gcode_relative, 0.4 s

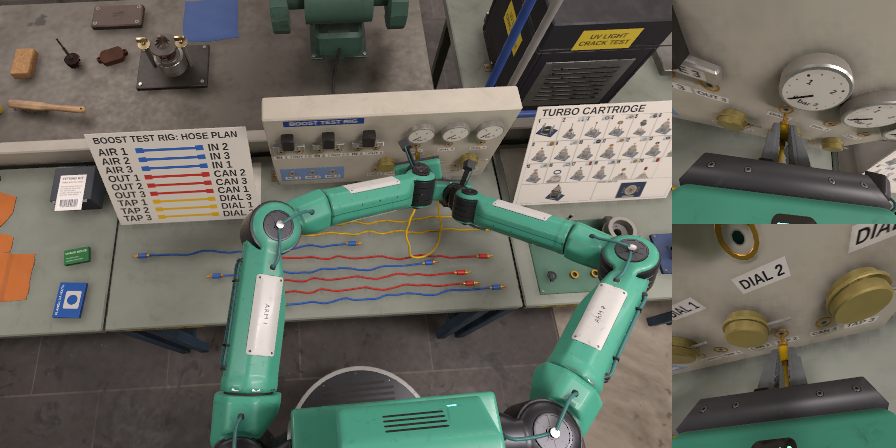R 747 -261 83, 75 12 -66, -1 -98 -20, 13. L 749 -184 208, 74 -21 -64, -3 -96 28, 13. Base. Camera 152 86 1270, 37 -3 -93, -8 -100 0

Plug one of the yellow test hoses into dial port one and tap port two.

T1 G91 G1 X12.3 Y0.2 Z0.1 A0.0 B0.0 C0.0 S0.0
T2 G91 G1 X12.9 Y-0.2 Z1.3 A0.0 B0.0 C0.0 S0.0
